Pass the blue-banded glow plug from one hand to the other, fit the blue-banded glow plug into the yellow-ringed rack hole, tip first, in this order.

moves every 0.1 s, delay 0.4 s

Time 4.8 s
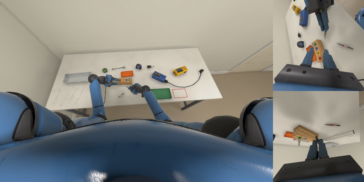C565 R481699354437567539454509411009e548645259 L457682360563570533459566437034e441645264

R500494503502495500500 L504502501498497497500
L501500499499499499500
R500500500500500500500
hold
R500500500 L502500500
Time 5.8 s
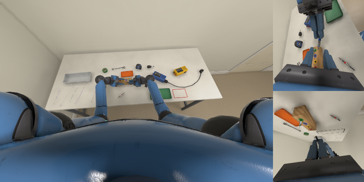C565 R481687362425562525484519403009e546643271 L468685363567566534482559421034e442645265

L509503501500500500473
L504502500
L502501500
hold
hold
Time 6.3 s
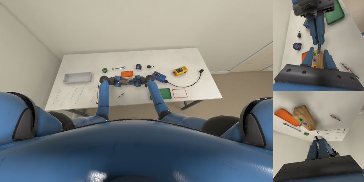C565 R481687362425562525484519403009e546643271 L475689364567566534482559421034e444645265

hold
hold
hold
L500500500501500500497
hold
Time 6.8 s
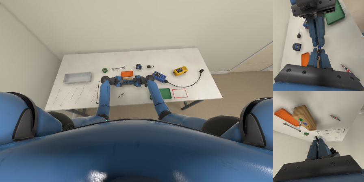C565 R481687362425562525484519403009e546643271 L477690364568566534482559421010e444645265

hold
hold
R500500499500500500525
hold
hold
R500499500
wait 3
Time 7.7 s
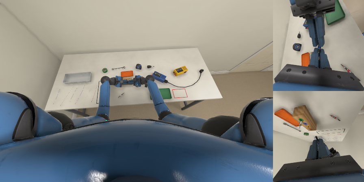C565 R481687362426562525484519403009e546643271 L477690364568565534482559422009e444645265

hold
R504496498 L498499501
R510490496 L496500504502501501500
R519485493 L493500509507503505500
R529483492 L490499513513506511500
R535486491 L488498516518509515500
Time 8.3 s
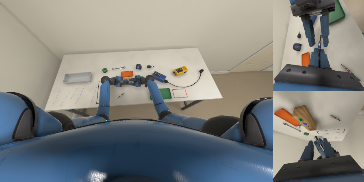C565 R481687362425562525484519403034e546643271 L477690365567565534482560422009e444645265

R536492493 L488498517521510518500
R530498494 L488499517521511520500
R521500496 L489499517520511521500
R512501498 L489499517519511522500
L489500516518511523500
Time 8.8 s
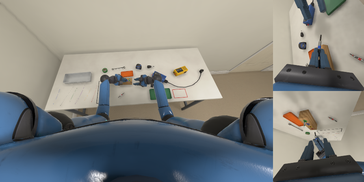C565 R496680358426562525484519403034e550644265 L472689371560568542462570439009e444644267

L490501515517511524500
R500500500 L491502514516512524500
L491504513515512525500
L492506513513511526500
L494509511512511526500
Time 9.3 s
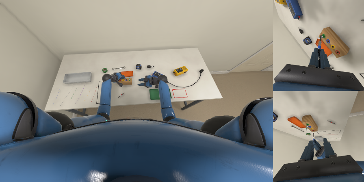C565 R504680357425562525484519403034e552645262 L466689380541572557424561477009e445644267

L497511509511511526500
L498511505508508521500
L500508502505505514500
L501505500502503507500
L500502499501501503500
